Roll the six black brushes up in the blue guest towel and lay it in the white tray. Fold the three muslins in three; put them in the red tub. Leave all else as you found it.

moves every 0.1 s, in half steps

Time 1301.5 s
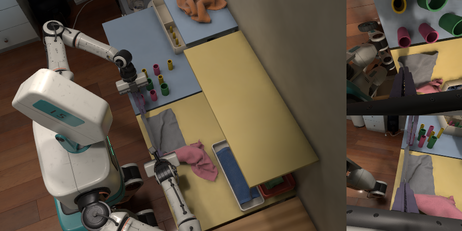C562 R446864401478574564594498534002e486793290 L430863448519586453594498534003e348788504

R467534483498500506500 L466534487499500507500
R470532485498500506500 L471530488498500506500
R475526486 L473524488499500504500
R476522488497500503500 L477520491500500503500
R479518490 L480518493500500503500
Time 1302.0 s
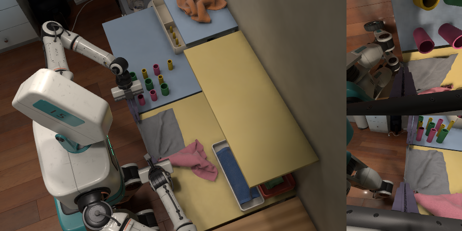C562 R439872397475574563594502534002e484801289 L422871444515586452594502534003e346788503

R485514493 L484514494
R491508495 L490508497
R495504496499500502500 L494504498
R497502497 L497502500
hold
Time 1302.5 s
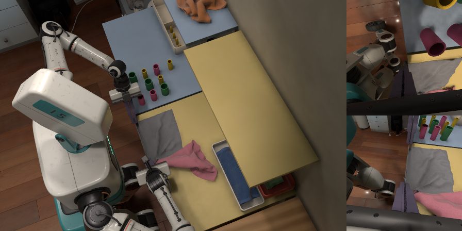C562 R436874396475574562594504534002e483803289 L419873443514586452594503534003e345788503

hold
R503496500 L502496501
R504490501 L503490503
R507480504500500497500 L507480504501500498500
R512470505501500496500 L510470506500500497500
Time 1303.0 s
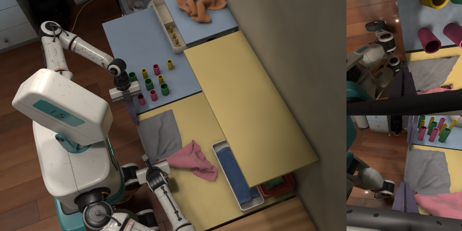C562 R437871397476574562594502534002e484802289 L421870443515586452594502534003e345788503

R516462506501500496500 L515462510501500496500
R519454508501500496500 L521454512501500493500
R527448512501500493500 L525448514501500493500
R532442514503500490500 L531442516502500491500
R538438520505500488500 L540438521502500488500
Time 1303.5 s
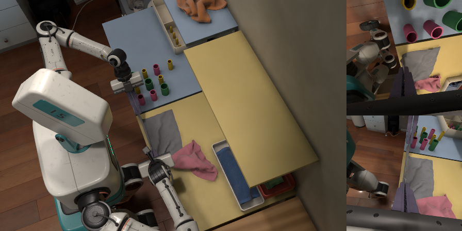C562 R444857400481574564594495534002e485792289 L427856447521586453594495534003e343786502

R544436522505500488500 L546436523502500486500
R552434526504498485500e502446504 L550434527503500484500
R558434528506500481500e501448508 L556434529503500481500
R562434529507500480500e499456504 L561436531505500478500
R566436530508500478500e497462503 L562438532505500475500
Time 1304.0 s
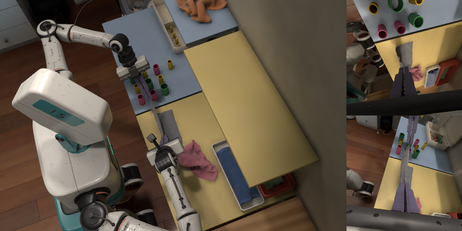C562 R459839408492572568592478534002e486779290 L442839454536582456592478533003e345786503

R566438530509500474500 L565438532508500472500
R565438532510500469500 L564438533507500470500
R565442532512500468500 L562442532509500468500
R563448530513498466500 L562448532510500467500
R563460527512500468500 L561460531510500467500
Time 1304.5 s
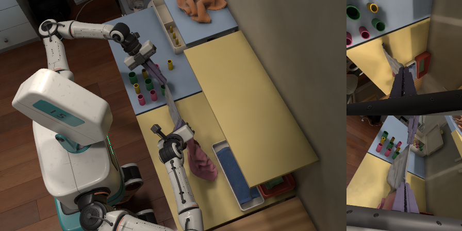C562 R477823417511564576581450531002e485773292 L460823463558572461581450530003e347786504

R560470525512500471500 L558470528507500470500
R556480524512500473500 L552480526508500472500
R550486521509500477500e504506508 L549486523508500475500
R541492517507502480500 L541492519506500481500
R534496513506502484500 L531496516503500484495
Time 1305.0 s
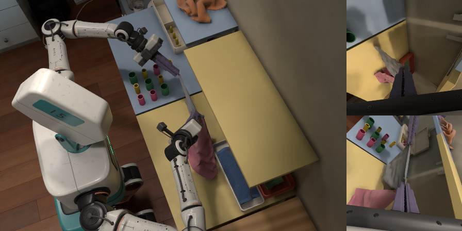C562 R490819423524554581568431526002e486774294 L473818469572559465568432526003e350786504

R523500509505500488500 L521500512502500488500
R513500506 L512500508504500493500
R507500501 L505502504
hold
R501502498501502498500
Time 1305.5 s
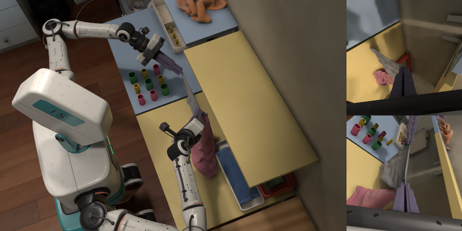C562 R493818424526552582565428525002e487776295 L475818470575556465565428524002e350787504

L500500500
hold
hold
R498502499 L499502502
R498506499 L497506500
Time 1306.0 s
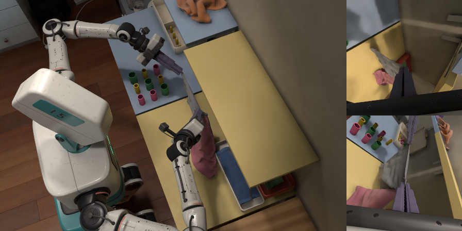C562 R492819424526551582565428524002e487777295 L475819470575556465565428524002e351787505

R498514499499500502500 L497514500499500502500
R497520497497500503500 L496520499497500503500
R494524495496500505500 L493524496499500504500
R488528492496500507500 L488528495499500507500
R482532490495500512500 L481532492497498513500
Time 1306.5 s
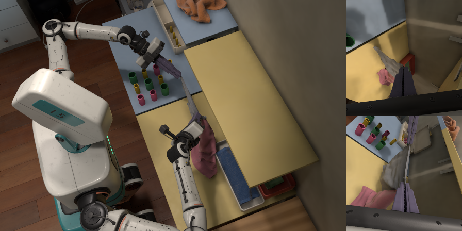C562 R490825423523554581569432526002e487779295 L473825469572559464569432526002e350787504

R476534488496500515500 L475534489496498517500
R470536483493500518500 L469536487496498520500
R466538481492500519500 L466540484496498520500
R464542480490500521500 L463542482495498522500
R462546480492502522500e500504497 L460544482495498525500
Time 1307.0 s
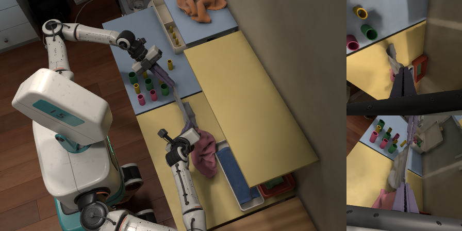C562 R482836418513563577580447530002e487781294 L464836465561570462579447530002e349787504

R458548478492502522500 L460546482495500525500
R456548478491500523500 L459548481495500525500
R456550478492500522500 L456550478495500522500
R454550477492500519500 L454550480495500522500
R454550477492500519500 L454550480496500520500
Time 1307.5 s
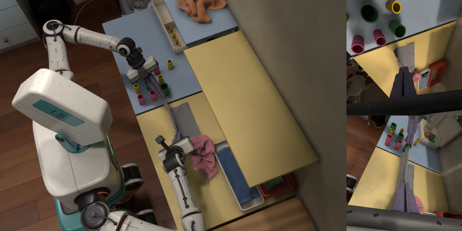C562 R469849412500570572588466532002e487785293 L453849459545579459588467533002e349788504

R456550478492500519500 L456552478494500519500
R457550477493500518500 L457550479496500517500
R457550477496500515500 L456548481496500517500
R456546478494500513500 L456546481497500516500
R457542479495500512500 L459542481497500513500
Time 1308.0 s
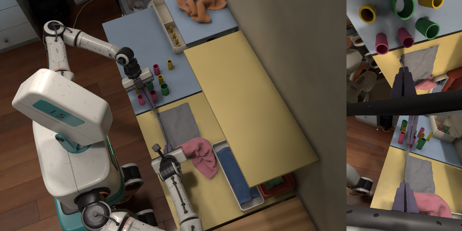C562 R459862407491573568592480533002e486793291 L442861454534583456592481534002e349788504

R460538479495500512500 L460538482498500512500
R462536480497500510500 L462536483499500510500
R465532483496500507500 L463530485501500508500
R467528483496500507500e496516502 L466528487501500508500
R470524485498500506500 L471524488501500508500
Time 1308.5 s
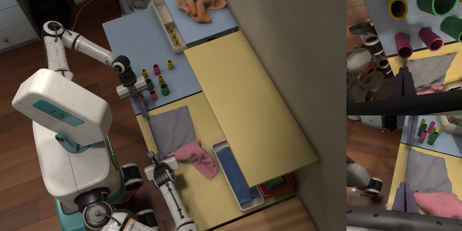C562 R448872402484573566594490534002e484801290 L431871448526585455593490534002e347788504

R476522488496500505500 L475520489
R481516489497500503500 L479516490500500506500
R484512491 L484512494
R490510494499500502500 L488508495
R494506495 L494506498
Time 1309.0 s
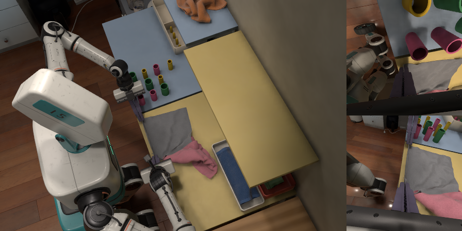C562 R443875400483574565594492534002e483805289 L427875446523586455594493534002e347788503

hold
R498504499499500502500
L499500502
hold
R500502497
R495502496500500494500 L496500499503500497500
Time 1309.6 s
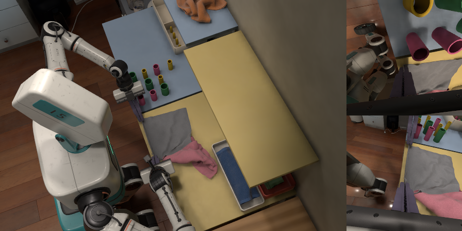C562 R443875400482574565594493534003e483805289 L426875446523586455594492534002e346788503

R492504494502500488500 L491500498505500491500
R492504494503500487500 L490502497506500487500
R491504495502500488510 L490502497505500488510
R495502496501502493507 L494500498502500494507
L497500500501500498500
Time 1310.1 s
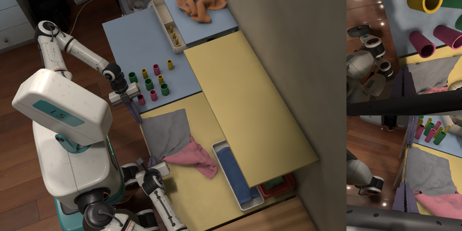C562 R441875399489573568593483533003e481810287 L424875445531585458593483533002e342785502

hold
hold
R500500503500498500497
L501500498500500500504
R500500500500500500508
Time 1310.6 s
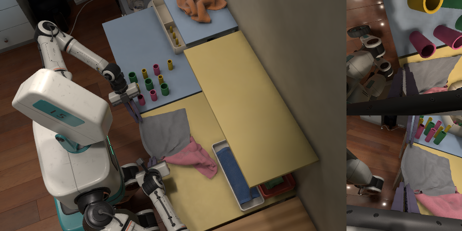C562 R441876399489573567593483534005e481810287 L424875445531585458593483533008e342785502

hold
hold
hold
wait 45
R500500500500500500504 L500500500500500500505
hold
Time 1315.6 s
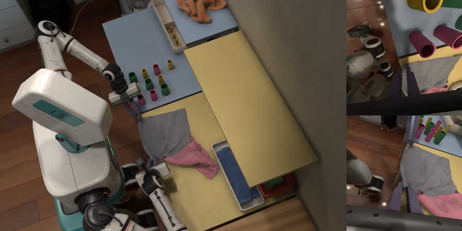C562 R441876398489573567593483533013e481810287 L424875445531585458593483533012e342785502

hold
hold
hold
hold
R498500499500500500505 L497498500500500500504
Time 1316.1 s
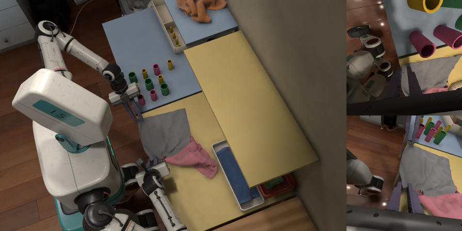C562 R441876398489573567593483533022e481810287 L424875445531585458593483533021e342785502

R498498499
R498498499 L498498499500500500503
R495494496499500502500 L494494498499500502500
R492488494497500503504 L490488499497500503500
R489480488495500506500 L486480501498500506500
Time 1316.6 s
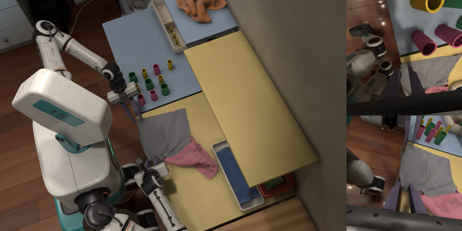C562 R440874397488574566593485534026e481809287 L422873445529585457593485534024e340784501

R489472488491500508500 L486472501497500510504
R503466497484502507500 L499466502497500513500
R513462506478502507504 L512466502498500514500
R521470510475502505500 L520474501498500512500
R521478510476500501500 L523482498499500510500
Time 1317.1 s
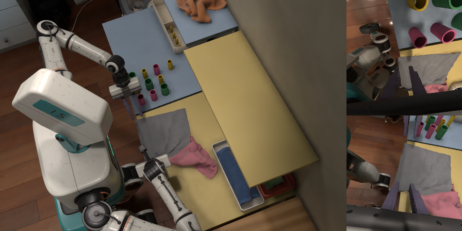C562 R442865397485584552594496534030e487797296 L424865445520587455594496534028e343785502

R522482511477500499500 L524484499501500508500
R524484512477502499500e516452553 L526486501499500507503
R525490516474502496500e511454567 L529492503502500504500e519512506
R527496520472500492500 L533498504503502503500e541520511
R523500525474500491500 L533502504503502503500e542518509
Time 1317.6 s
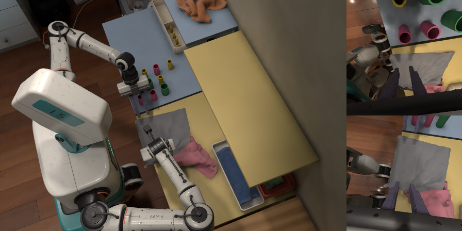C562 R449862402489594531594500533030e490785313 L432863446515589456594500533031e353791505

R521502528475502492500 L533504504
R515502529478502492500 L527506505503502500500
R511502528481502492500 L525508505
R509502523484502494500 L522506505
R507502519488500495500 L517506504503500500500
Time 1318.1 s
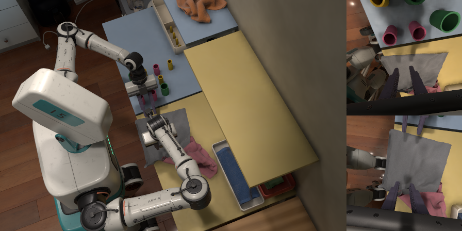C562 R452863409495599513595501532030e488781333 L439865447514590458595500532031e361794506

R504502514493500496500 L512506502
R502502510 L507504504
R502500504498500499500
L501500498
R500500500
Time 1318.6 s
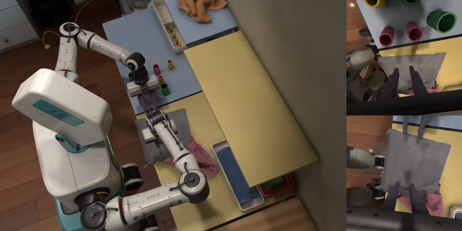C562 R453863411497599510595500532030e487780338 L440865448514590459595500532031e363795506

hold
hold
R496506499502502501500 L497504500500502500500
R491510498504504501500 L497508500502504501500
R483518496509508502500 L496512499506506502500
R480524496510510503500 L494518498506510502500
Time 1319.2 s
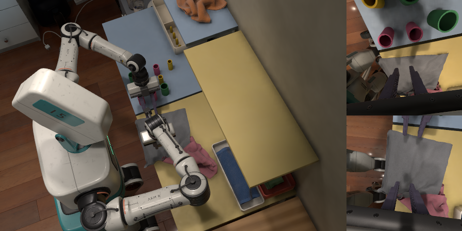C562 R450866410496599515596500528030e488782337 L439867447512591460596500528031e364796506

R478532495510510503500 L494524498507510501500
R480534496510508503500 L494526498507510501500
R484534497509508502500e505518488 L496526499504508501500
R493532496507506501500 L497526500502506501500
R498526499504504501500 L500524500
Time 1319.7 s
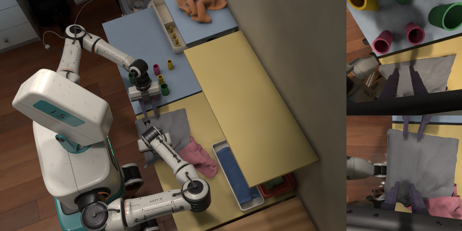C562 R446875409495597523598500521030e489788334 L438874447508593463598500521031e367799506

R500522500 L500520500500502500500
R500516500502502501500 L500516500
R500510500 L500510500
hold
R500506500
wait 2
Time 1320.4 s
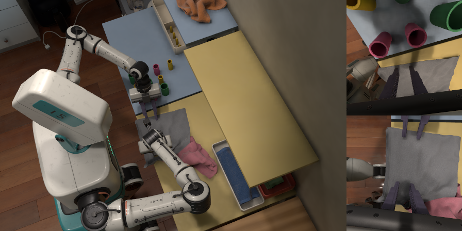C562 R446877409495597524598500520030e489790333 L438877447508593463598500520031e368800506

R500506500500500500497 L502502501500500500496
hold
hold
R502506501
hold
hold
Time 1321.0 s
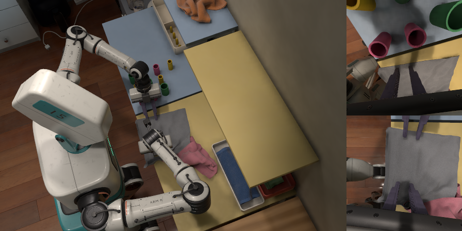C562 R446877409495597524598500520027e489790333 L438877447508593463598500520027e368800506

R501506498500500500497 L502502501500500500496
hold
R501506498
hold
R503506500498500499495 L502502501500500500496
hold
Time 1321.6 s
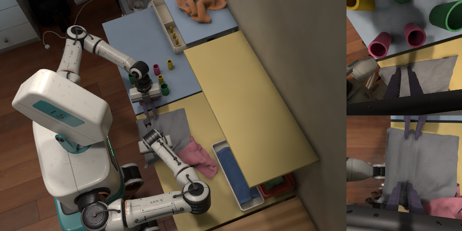C562 R446877409495597524598500520019e489790333 L439877447508593463598500520020e368800506

hold
hold
R503506500500500500496 L502502501502500501496
hold
hold
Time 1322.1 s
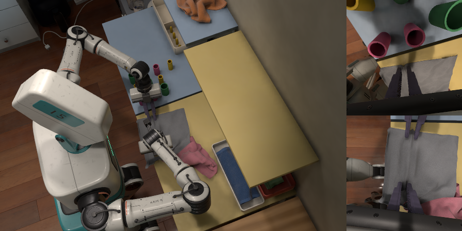C562 R446877409495597524598500520015e489790333 L439877447507593463598500520016e369800506

L502502501
R503506500500500500496 L504502501500498500496
hold
hold
R503506500
R503506500497500500497 L502502501500500500497
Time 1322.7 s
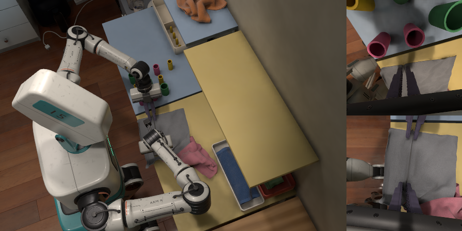C562 R447877409495597525598500520011e489790332 L439877447507593463598500521012e369800506

hold
hold
hold
R503506500500500500497 L502502501500500500497
hold
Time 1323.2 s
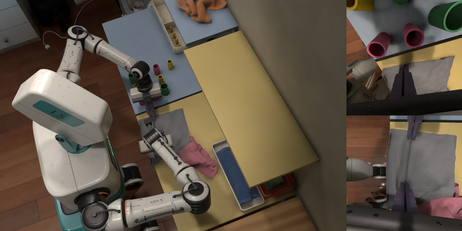C562 R447877410495597524598500520002e489790333 L439877447507593463598500520003e369800506

R501506498500500500505 L502502501500500500505
hold
R501506498498500499495 L502502501500500500495
hold
R503506500 L503502500
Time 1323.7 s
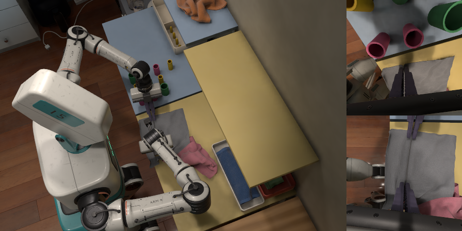C562 R447877410495597524598500520004e489790333 L439877447507593463598500520002e369800506

hold
hold
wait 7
R501502498 L502498501
R503496500 L502494501
R503486500 L502484501
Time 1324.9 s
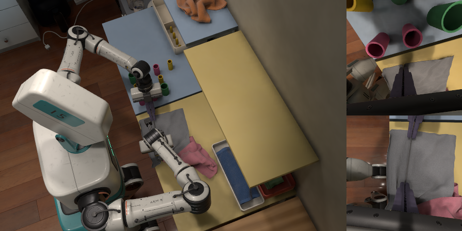C562 R447877410495597524598500520002e489790333 L440877447507593463598500520002e369800506

R503474500 L502474501
R502466501500498500500 L499466502500498500500
R502460501 L499460502
R500454503500496500500 L497452503500496500500
R499448504500494500500e500464497 L495448503500496500500
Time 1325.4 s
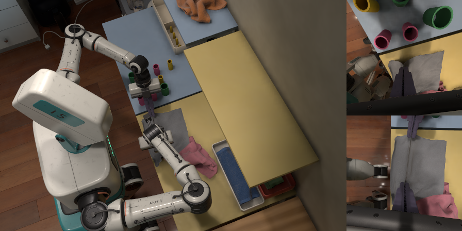C562 R448867410495597524598500522002e489785331 L439867448508593463598500522002e367797506

R497444503500494500500 L490444505500494500500
R497442503500492500500 L487444502500492500500
R497442503499492502500 L486444501500492500500
R499444504499492502500 L484442500499492502500
R496446502500494500500 L486446498499494502500
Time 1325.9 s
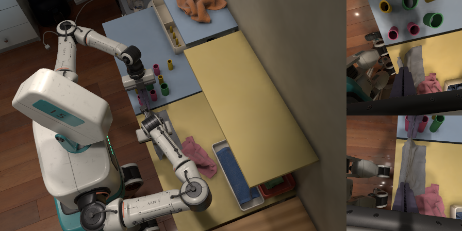C562 R447853411493597523596500528002e489776331 L437852448511593464596500528002e362791507

R493448499500494500500 L486450498500494500500
R491454498498494499500 L484454497
R491460498498496499500 L485458496500496500500
R491466498500496500500e494478500 L487466497
R494474498e497482495 L490474497500498503500
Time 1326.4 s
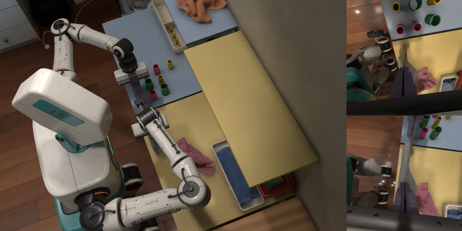C562 R445840411493597523595500532002e487770330 L433839447513593464595499533002e358788506

R496482499 L494482498
R496488499500498500500 L496490499500498500500
L498496499
L500498500
hold
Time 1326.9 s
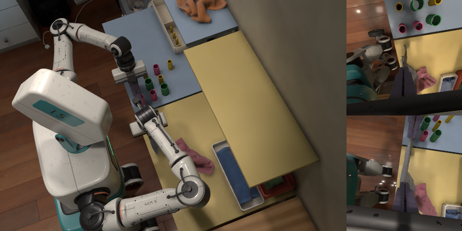C562 R444837411492597523594500534002e487768330 L431836447513593465594500534002e358788506

hold
hold
hold
hold
hold
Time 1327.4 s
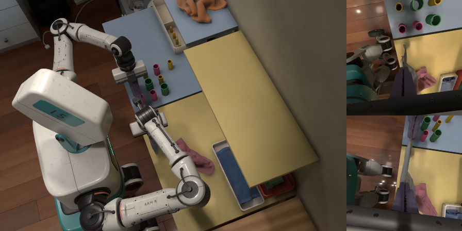C562 R444837411492597523594500534002e487768330 L431836447513593465594500534002e358788506

hold
hold
hold
hold
hold
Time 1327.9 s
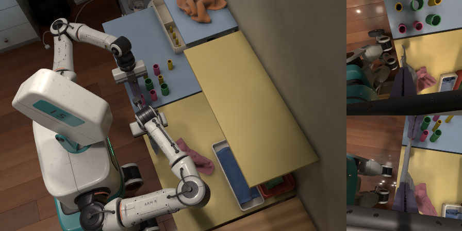C562 R444837411492597523594500534002e487768330 L431836447513593465594500534002e358788506

hold
R501498498 L500498500
R501494498 L501494498
R503488497 L503488497
R504484495 L504484495
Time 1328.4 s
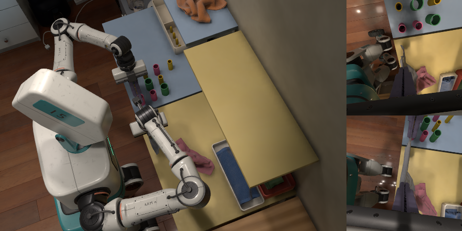C562 R445835410492597523594500534002e487768329 L431835447513593465594500534002e359788506

R504480493 L504480493
R506476490 L505476491
R509470487 L508470488
R509468484e498494490 L510468485e529490503
R510466482e498484477 L511468481
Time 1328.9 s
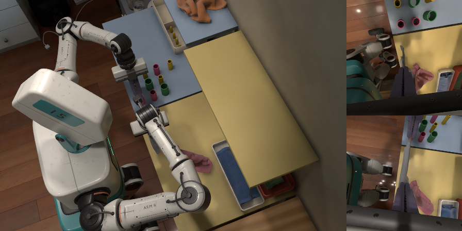C562 R446828407492597523594500534002e487765326 L433827444513593465594500534002e365787507

R512468476e496480471 L511468478
R515470473 L514470475
R516474469 L517474470
R520478462 L520478462
R522482456 L522480456
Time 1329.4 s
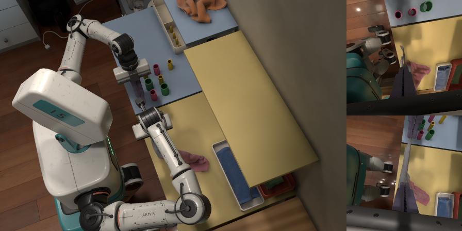C562 R451821399492597523594500534002e487763315 L437820436512593465594500534002e378785507

R526484448 L526482448
R528484442497500500500 L529486441
R530488437 L529488438
R530494437e487510426 L529492438e572480477
R529504435 L532502435
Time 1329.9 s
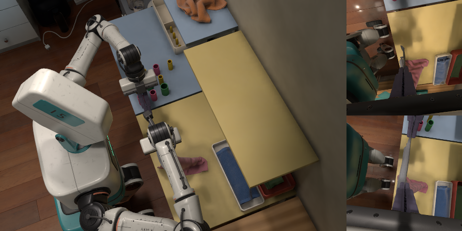C562 R458817384492597523594500534002e485765297 L445816420512593465594500534002e398782502

R530516434 L530516434
R529532438 L528532440
R523546448 L523546448
R512560473 L512562473
R498566499 L498568499
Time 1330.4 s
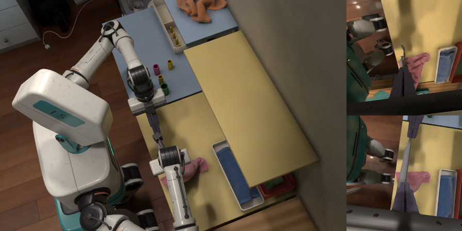C562 R465825370492597523594500534002e481774281 L452824406512593465594500533002e412784495

R489554517 L489554519
R483534530e516504527 L483534530
R478518544e521490547 L475518545
R472508558 L471510559
R468502565 L469504568
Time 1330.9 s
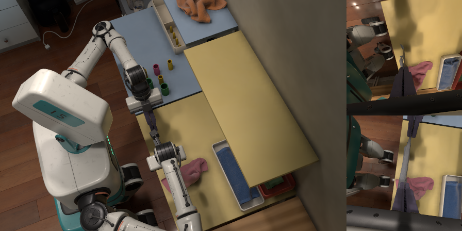C562 R459836379492597522594500534002e486775292 L446835415513593464594500534002e399790502

R469500568 L467502567
R471500562 L471502562
R473500556 L475500557
R477500552 L476500550
R478500547 L478500547
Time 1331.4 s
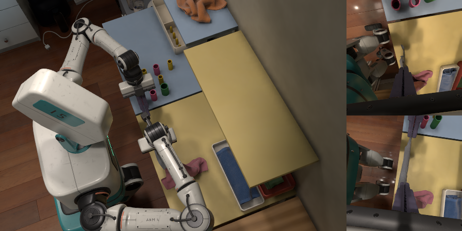C562 R452836395492597522594500534002e489773313 L439835432513593464594500534002e377790507

R479500543 L481500544
R482500540 L482500543
R485500537 L483500535
R486500532e496492536 L486500532
R488500527e496490526 L487500528
